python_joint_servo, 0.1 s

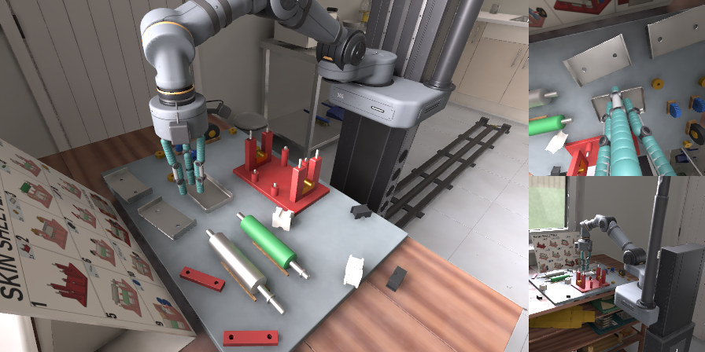R joints 5 -5 55 59 -22 79 -53, 698 -6 62, 0 0 -100, 52 -86 -1, 27. Torso joints 745. Base. Camera 914 474 467, -54 -60 -60, -76 65 3
arm.servo_j([0.081, -0.093, 0.958, 1.025, -0.385, 1.374, -0.924])
arm.gripper.move(0.027)
torso.move(0.745)
base.move(0.000, 0.000, 0.000)

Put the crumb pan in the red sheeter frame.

arm.servo_j([0.082, -0.094, 0.961, 1.038, -0.381, 1.351, -0.917])
